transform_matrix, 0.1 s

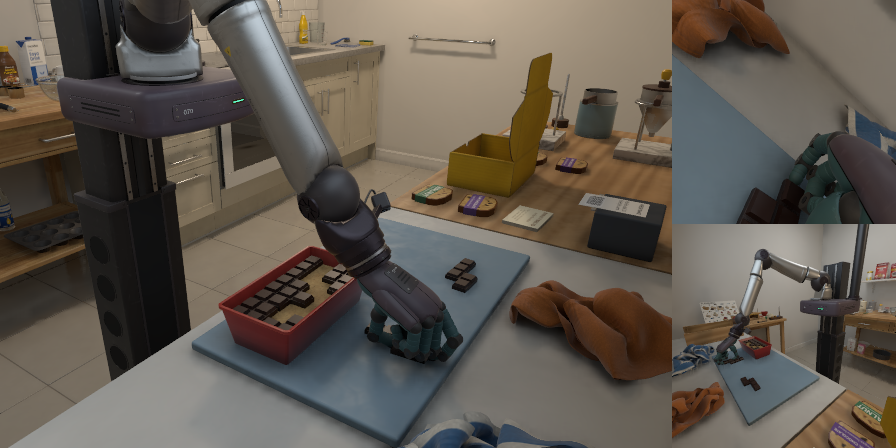R 630 -110 10, 1 0 -100, 99 11 1, 28, tips 16 18 107, 16 76 107, 6 44 74, -10 40 66, -22 39 59. Base. Camera 869 -644 450, -51 76 -40, 83 56 1
matrix: -0.113 0.994 0.007 0.630 0.994 0.113 -0.001 -0.110 -0.002 0.007 -1.000 0.010; gripper: 0.028; thumb: 0.016 0.018 0.107; index: 0.016 0.076 0.107; middle: 0.006 0.044 0.074; ring: -0.010 0.040 0.066; little: -0.022 0.039 0.059
base: 0.000 0.000 0.000

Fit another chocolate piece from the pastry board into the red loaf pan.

matrix: -0.113 0.994 0.006 0.629 0.994 0.113 -0.001 -0.110 -0.002 0.006 -1.000 0.010; gripper: 0.012; thumb: 0.016 0.023 0.106; index: 0.017 0.070 0.106; middle: 0.006 0.044 0.071; ring: -0.010 0.040 0.063; little: -0.021 0.040 0.057
